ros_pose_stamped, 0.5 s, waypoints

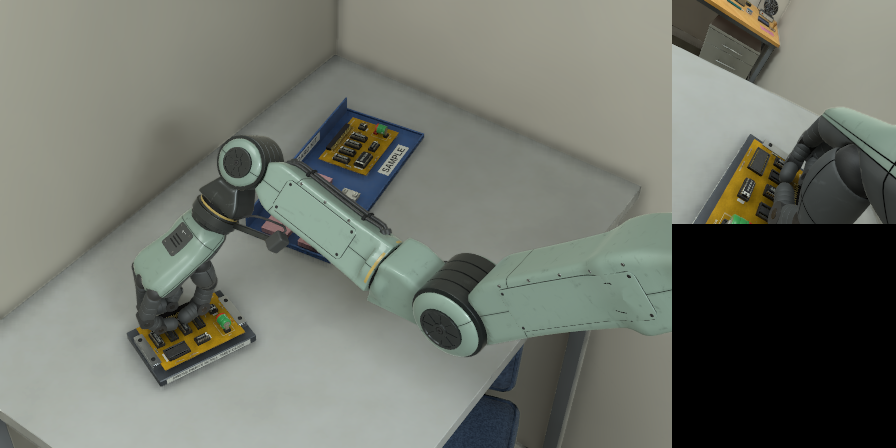R 735 136 32, 2 6 -100, 35 94 6, 0, tips 22 45 129, 25 66 131, 8 52 90, -13 49 80. Base. Camera -57 782 1193, 45 -56 -69, -78 -63 1
pose: {position: {x: 0.7355, y: 0.1359, z: 0.0321}, orientation: {x: 0.176, y: 0.984, z: 0.032, w: 0.006}}
gripper: {position: 0.0000}
thumb: {thumb_x: 0.0222, thumb_y: 0.0453, thumb_z: 0.1286}
index: {index_x: 0.0249, index_y: 0.0664, index_z: 0.1309}
middle: {middle_x: 0.0082, middle_y: 0.0521, middle_z: 0.0896}
ring: {ring_x: -0.0132, ring_y: 0.0485, ring_z: 0.0799}
base: {forward: 0.0000, left: 0.0000, turn_left: 0.000}

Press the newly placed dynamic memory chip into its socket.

pose: {position: {x: 0.7351, y: 0.1376, z: 0.0148}, orientation: {x: 0.175, y: 0.984, z: 0.033, w: 0.007}}
thumb: {thumb_x: 0.0233, thumb_y: 0.0495, thumb_z: 0.1274}
index: {index_x: 0.0259, index_y: 0.0606, index_z: 0.1293}
middle: {middle_x: 0.0082, middle_y: 0.0521, middle_z: 0.0867}
ring: {ring_x: -0.0132, ring_y: 0.0485, ring_z: 0.0769}
base: {forward: -0.0003, left: 0.0000, turn_left: 0.001}
